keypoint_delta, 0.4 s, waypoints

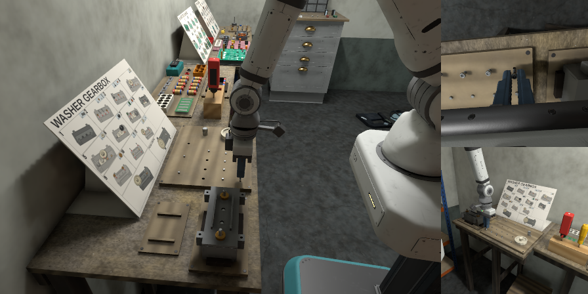R 61 481 578, 0 100 0, -9 0 -100, 8. Base. Camera 517, 1 57 82, 100 -1 0

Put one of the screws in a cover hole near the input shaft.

R484434463499499497500499506 B500500500
